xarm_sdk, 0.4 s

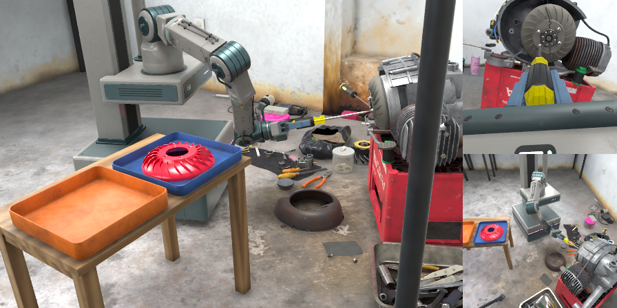R 568 -12 335, 97 13 18, 6 -94 33, 31. Base. Camera 746 -1589 952, -25 87 -42, 97 25 -6
arm.set_servo_cartesian([567.9, -12.0, 334.7, 61.3, -67.8, 124.5])
arm.set_gripper_position(238)
base.move(0.0, 0.0, 0.0)

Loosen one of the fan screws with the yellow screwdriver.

arm.set_servo_cartesian([568.8, -12.4, 337.0, 77.3, -34.6, 104.6])
arm.set_gripper_position(163)
base.move(0.1, 0.0, 0.0)
